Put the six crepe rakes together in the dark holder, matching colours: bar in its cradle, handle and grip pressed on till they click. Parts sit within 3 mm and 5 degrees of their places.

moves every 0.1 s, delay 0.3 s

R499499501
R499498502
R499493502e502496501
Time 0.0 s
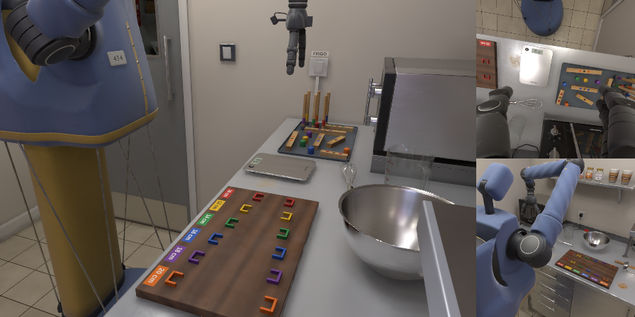C522 R549540558500600500528500596152t500408677i515590678m485590678e488430468

R499487502e502489501
R499481501e502483501
R499477501e501481501
R499472501e500479501
R499473502e500479502
R499477502e502481502
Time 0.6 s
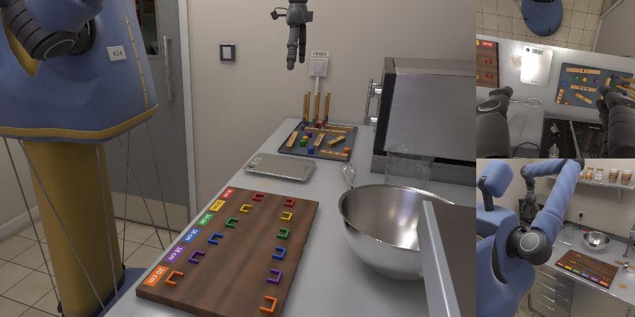C522 R549535558500600500528500596152t500408677i515590678m485590678e488425468

R499480502e502482501
R500479501e502481501
R499477501e501480501
R499478502e502481501
R499478502e502481501
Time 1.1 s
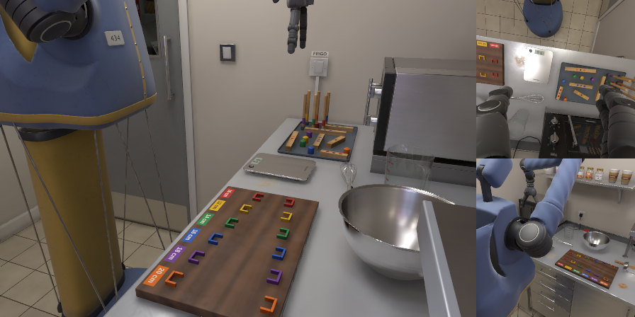C522 R549522558500600500528500596152t500408677i515590678m485590678e488413468

R499478502e502481501
R499478502e502481501
R499479502e502481501
R499477501e502480501
R499477501e502480501
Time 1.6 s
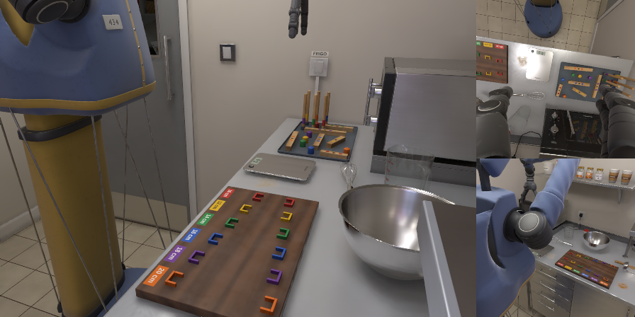C522 R549511558500600500528500596152t500408677i515590678m485590678e488402468

R499478502e502480501
R499478502e502481501
R499479502e502482501
R499484502e503484500
R499490502e504489501
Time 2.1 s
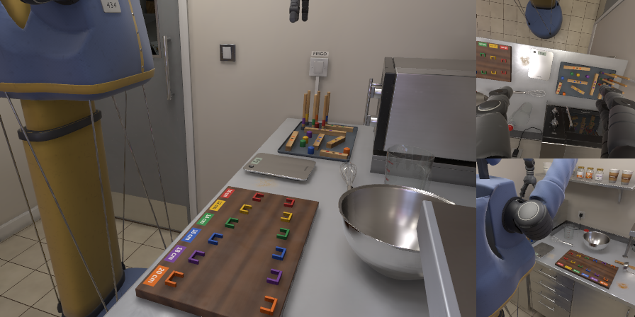C522 R549500558500600500528500596152t500408677i515590678m485590678e488391468

hold
hold
R499499501
hold
hold
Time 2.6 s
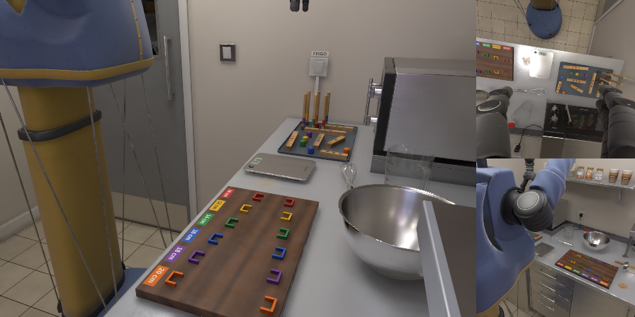C522 R549493558500600500528500596152t500408677i515590678m485590678e489383468

B500501500
B500507500
B500516500
B500527500
B500536500
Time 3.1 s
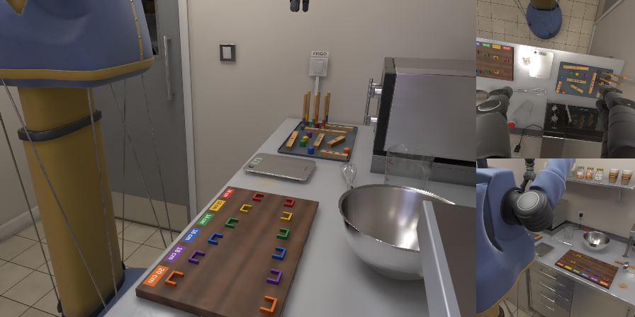C522 R549493558500600500528500596152t500408677i515590678m485590678e489383469

B500545500
B501553500
B501559500
B500563501
B500566501
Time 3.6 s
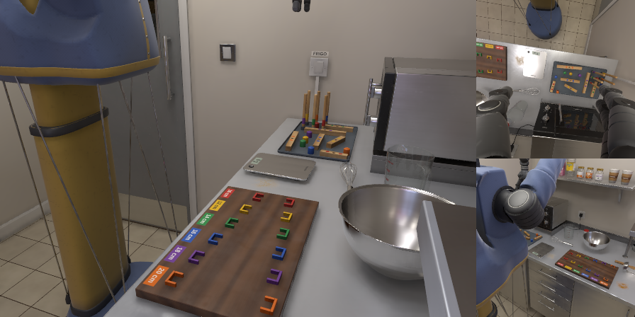C522 R554493576500600500528500596152t500408677i515590678m485590678e495383489

B500568500
B500567500
B500564501
B501560501
B501554500
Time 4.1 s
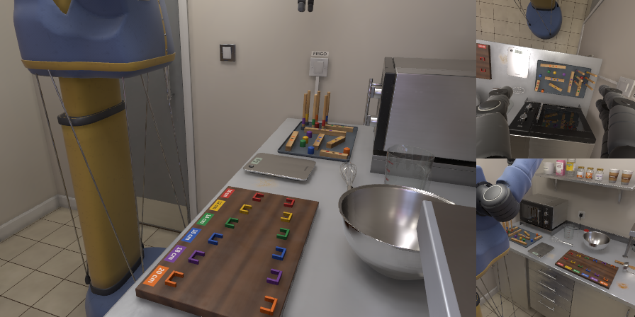C522 R563493604500600500528500596152t500408677i515590678m485590678e502383514

B500546500
B500538500
B500529500
B500518500
B500508501
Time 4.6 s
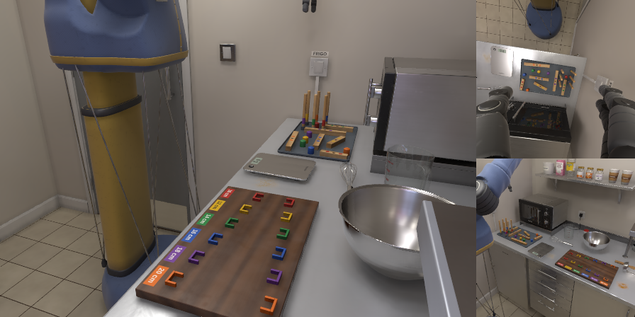C522 R572493634499600499528501596152t500408677i515590678m485590678e511383543

hold
hold
hold
hold
R499499504
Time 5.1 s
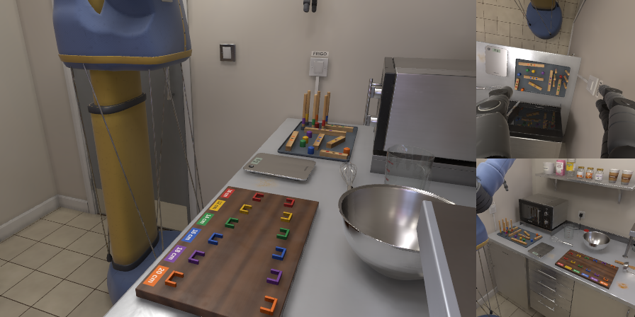C522 R574493642500600500528501596152t500408677i515590678m485590678e513383551

hold
hold
hold
R502506501t500504500i500496500m500496500
R507515501t500512500i500488500m500488500
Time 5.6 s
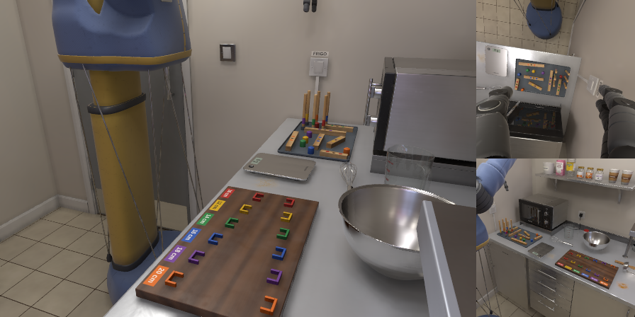C522 R574493642500600500528500596152t500408677i515590678m485590678e513383551

R515528501500501500500
R522538501500502500500t500510499i500490499m500490499
R525546501500502500500t500508499i500490499m500490499e520530509
R525547500500502499500t500507500i500489500m500489500
R524547500500502499500t500506500i500488500m500488500
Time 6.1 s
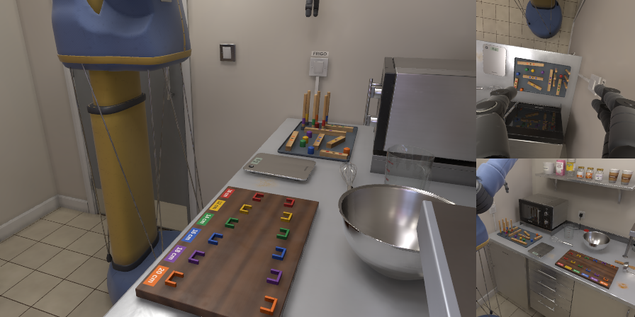C522 R577499641499600500528500596139t500418677i515580679m485580679e517387552

R523547499500502499500t500506500i500487500m500487500
R524548499500502499500t500507500i500488500m500488500e518535511
R524549499500502498500t500508500i500488500m500488500e517534513
R524549500500502498500t500508500i500488500m500488500
R523548500500502499500t500509500i500488500m500488500
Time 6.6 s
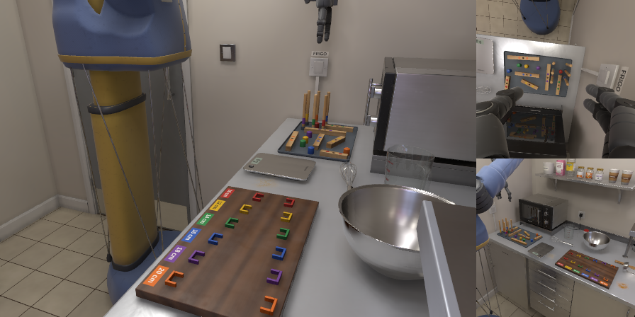C522 R590524641499600500532501595112t500429677i515563678m485563678e527404557

R523549500500502499500t500509500i500488500m500488500
R523549499t500510500i500488500m500488500e513539515
R520550499500502498500t500510500i500488500m500488500e512539516
R517550499t500511500i500488500m500488500e511540515
R514551500500502499500t500512500i500489500m500489500e510543515
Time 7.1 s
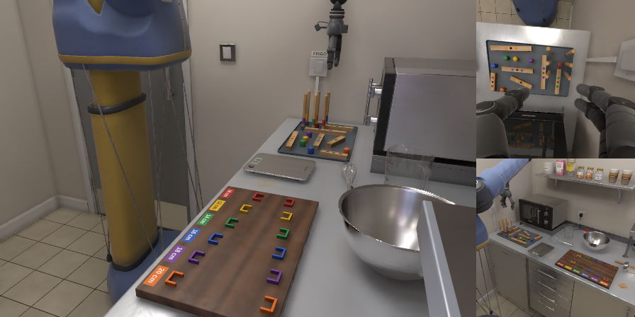C522 R605553640499600500535500594079t500443677i515544678m485544678e536427566

R512552500t500512500i500495500m500495500e509550510
R508554500t500512500i500496500m500496500e508557506
R504554500t500512500
R502553500t500503499i500496499m500496499e504554506
R500549500t500512496i500488497m500488497e501549506
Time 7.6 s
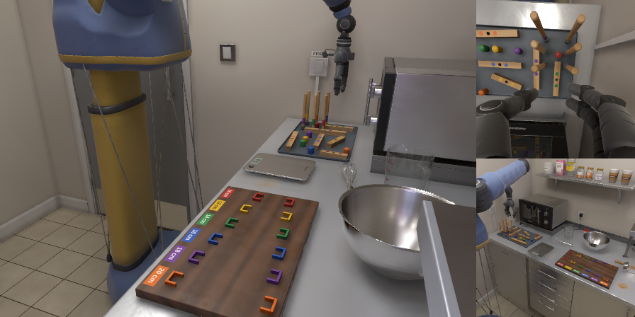C522 R613578640499600500538500593049t500458677i515530678m485530678e540444571

R498538500t500502500i500499500m500499500e500536506
R498523500t500512498i500494499m500494499e500523505
R499509501t500499502i500506502m500506502
R498503501
Ri500505501m500505501
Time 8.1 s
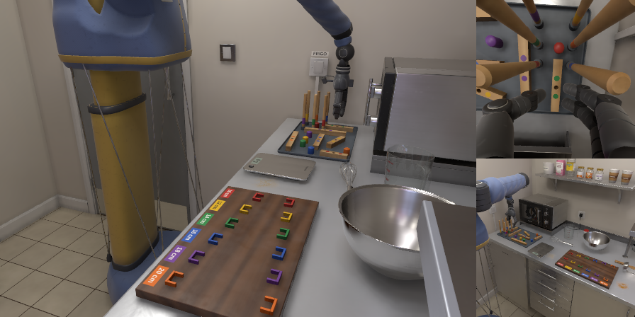C522 R614604640499600500538500593027t500472675i515522676m485522676e542468574

hold
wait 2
R499498501
R498497501
hold
hold
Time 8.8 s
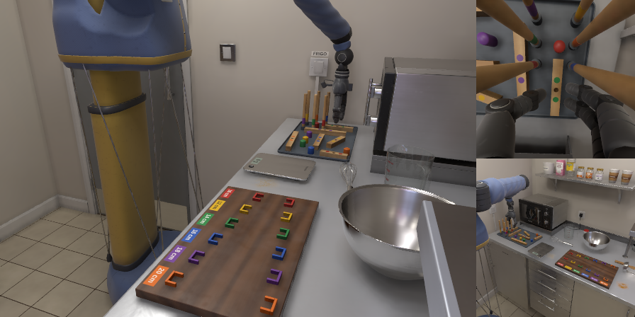C522 R614607640500600500538500593033t500472677i515527678m485527678e542470574

hold
R500505501
R500511501t500504500i500496500m500496500e499517506
R499518501t500505500i500495500m500495500e498522506
R500520500t500505500i500495500m500495500e498521508
R499518501t500505500i500495500m500495500e498521508
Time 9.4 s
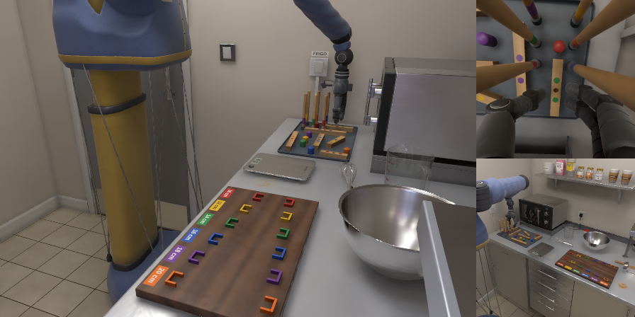C522 R614608640500600500538500593033t500472677i515527678m485527678e542471574

R499511501t500505500i500495500m500495500e498518505
R498506501t500505500i500495500m500495500e498513503
Rt500501500i500499500m500499500
Rt500504498i500497499m500497499
Rt500508496i500494497m500494497
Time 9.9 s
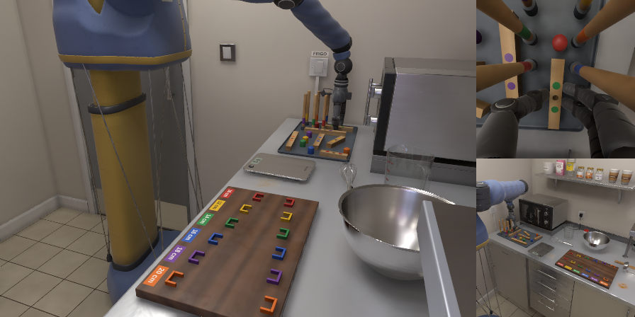C522 R614617640500600500538500593019t500478677i515520678m485521678e541480576

Rt500511496i500492497m500492497
hold
R499494500
R499486500
R499472500
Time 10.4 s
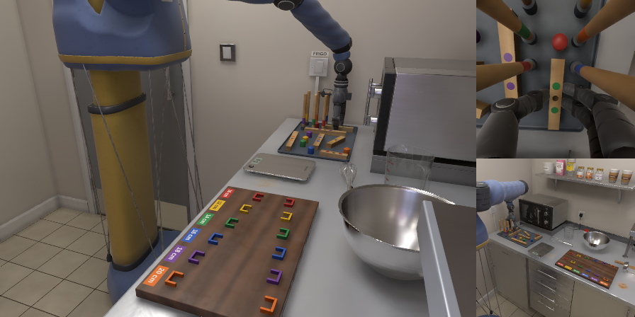C522 R614617640500600500538500593017t500480676i515520678m485520678e541480576

R498457501
R499446501
R499442500e501462494
R498441500
R497441498
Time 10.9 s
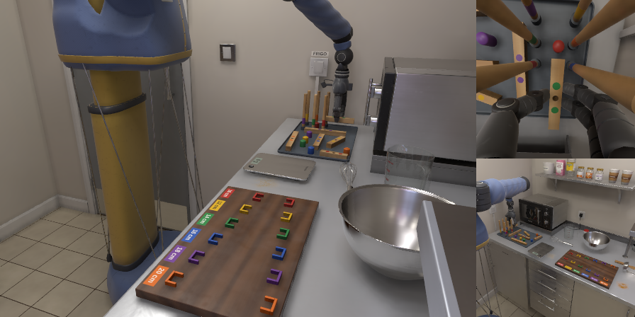C522 R614601640501600500538500593017t500480676i515520678m485520678e542470571

R494445490
R488451478
R482465465e492475458
R476482454e490484450
R473496449e488492447
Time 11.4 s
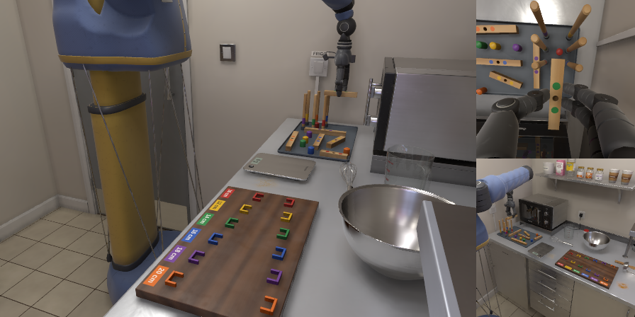C522 R613575637501600500538500593017t500480676i515520678m485520678e541453564

R473504449e486497447
R473506450
R473507450
R473507450500500500500
R473507450e479501452
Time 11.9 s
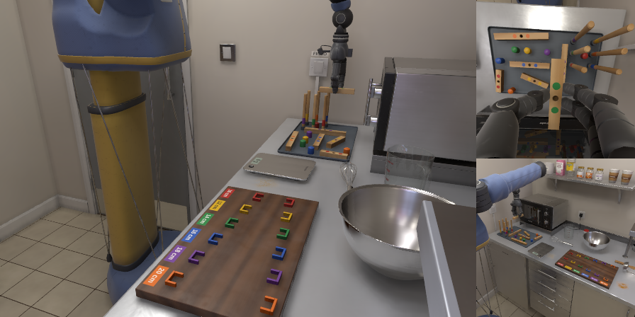C522 R601570613501600500538499593017t500480676i515520678m485520678e535444538

R473507450e478498456
R474506451
R474506451
R473507450
R473507450e471501459
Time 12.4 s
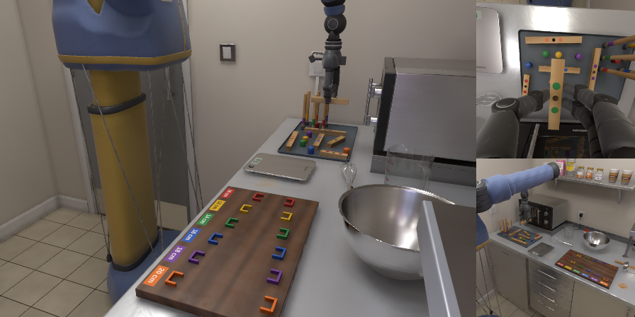C522 R586574583501600501537499593017t500480676i515520678m485520678e522443506

R474506450
R474506451500499500500
R473507451e467503463
R473506451
R473506450
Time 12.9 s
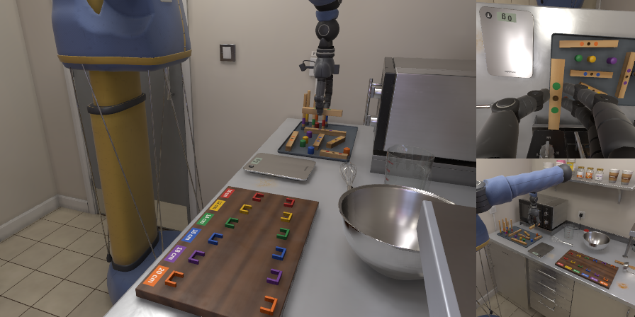C522 R573578556501600501537499593017t500480676i515520678m485520678e505444483

R474507450e463504467
R474507450e463503470
R474506451e462504471
R473506451e461506472
R473506451e461507474
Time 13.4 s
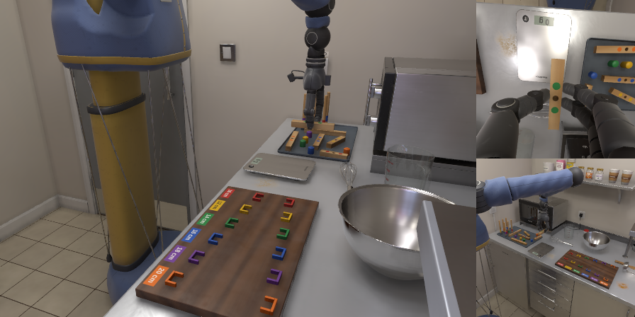C522 R560583529501600501537498593017t500480676i515520678m485520678e486445465

R473507451
R474508450e455518474
R474507450e453521475
R473507450e457515480
R474506451e457514482
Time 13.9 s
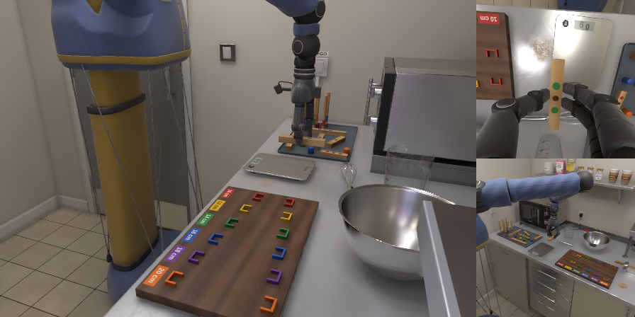C522 R547586504501600501537498593017t500480676i515520678m485520678e469447453

R473507451e456520483
R473506451e457515485
R474506450e462509489
R474507451e465506491
R474507451e466505492
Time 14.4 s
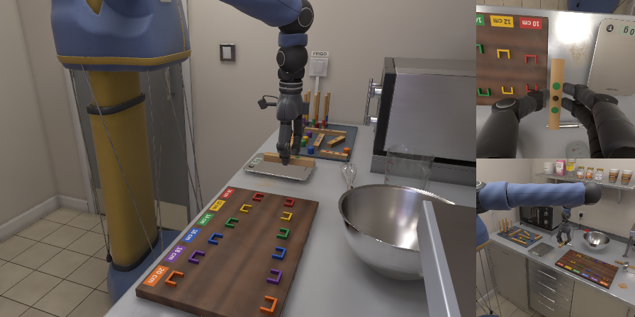C522 R534591477501600501537498593017t500480676i515520678m485520678e444456442

R474506451500500500500e467504493
R473507451e471507495
R473506450e473507496
R476512454e479506496
R479523461e490510498
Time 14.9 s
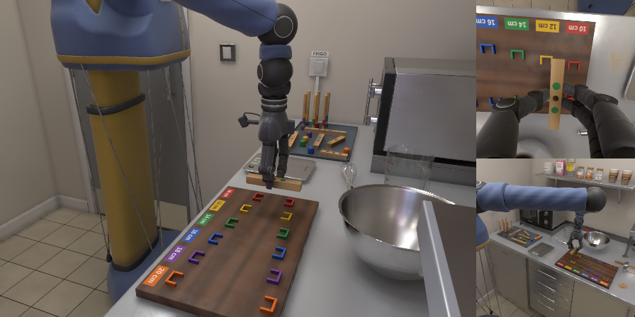C522 R521595450501600502537498593017t500480676i515520678m485520678e425459437

R485528474
R492525488
R498515498
Re500512501
hold
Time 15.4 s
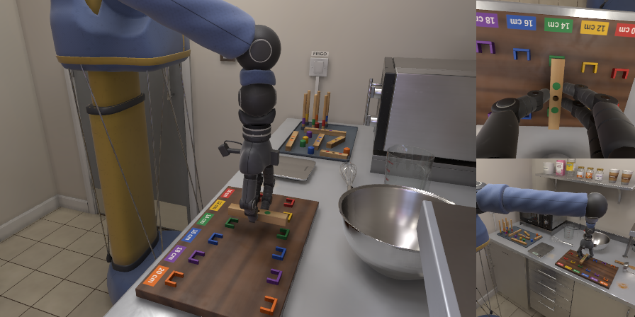C522 R511606430501600502537497593017t500480676i515520678m485520678e416463435

hold
hold
hold
hold
R501498503
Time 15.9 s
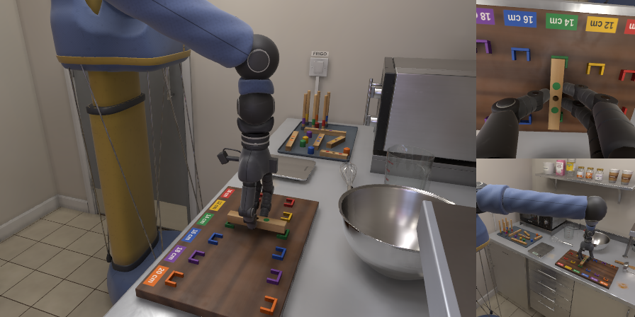C522 R511609430501600502537498593017t500480676i515520678m485520678e416467435

hold
R500498502
hold
hold
R499498503500499499500
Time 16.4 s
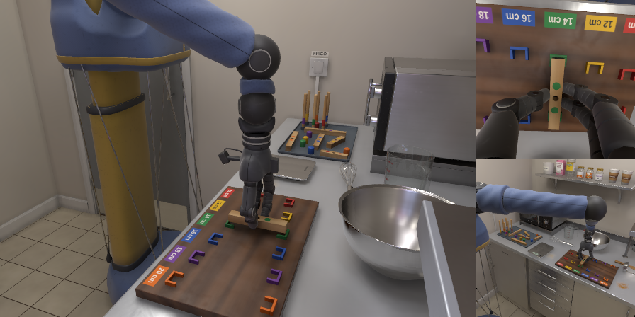C522 R511609430501600502537498593017t500480676i515520678m485520678e416467435

R498499504
R498500503500499499500
R499501501
R500503501
R500505501
R499506502
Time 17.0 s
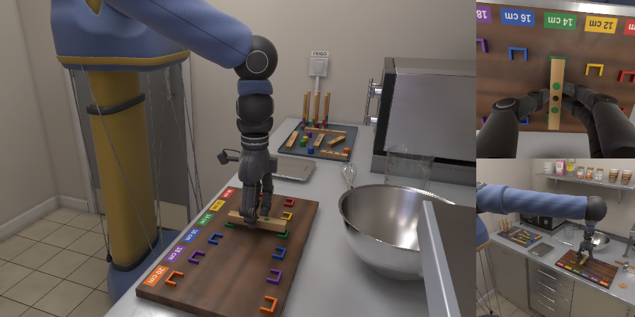C522 R511610431502600502535497594017t500480676i515520678m485520678e415467435

R499505502
R499502501
hold
R499499501
hold
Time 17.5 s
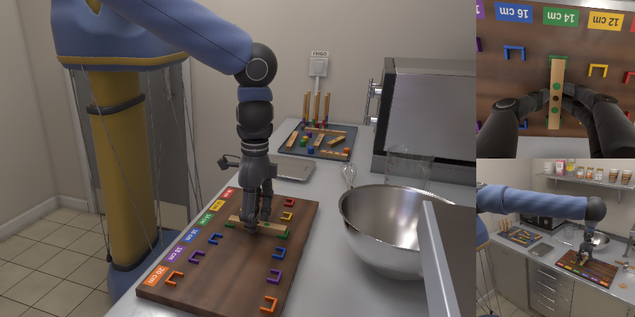C522 R511613431502600502535497594017t500480676i515520678m485520678e416468435

Rt500507497i500494498m500494498
Rt500502499i500498499m500498499
R499498502t500499500i500501500m500501500
Rt500498500i500502500m500502500
R499497501t500497500i500503500m500503500
R499495501t500496500i500504500m500504500
R500492502
R501482504t500497500
R503472507t500496500i500503500m500503500e499492499
R511470520500501500500e506490500
